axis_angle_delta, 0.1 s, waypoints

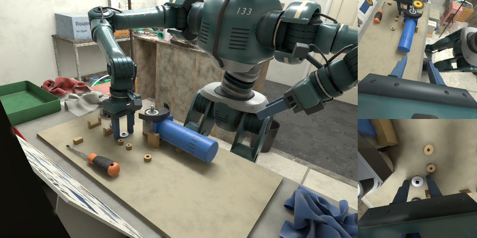R 454 -118 25, 0 0 -100, 100 1 0, 44. L 324 259 197, 0 -71 -71, -100 0 0, 52. Base. Camera 875 406 438, -71 -52 -47, -62 78 7

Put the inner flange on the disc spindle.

right position: 0.0 0.0 -0.1; rotation: 0.56 -0.80 -0.18 0.2
left position: -0.1 -0.1 -0.1
base: 0.0 0.0 0.0
